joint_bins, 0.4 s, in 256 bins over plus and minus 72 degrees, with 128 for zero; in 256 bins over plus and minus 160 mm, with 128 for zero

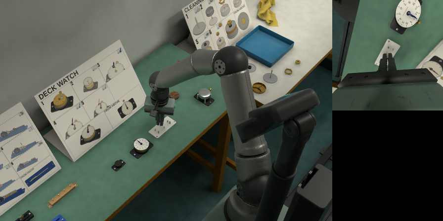R joints 31 35 26 107 -21 43 -117, 530 -95 918, 0 0 -100, 83 55 0, 4. Torso joints 538. Camera -234 702 2218, 45 -49 -74, -74 -67 0

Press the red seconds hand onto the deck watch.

109 122 112 130 143 127 194 0 128
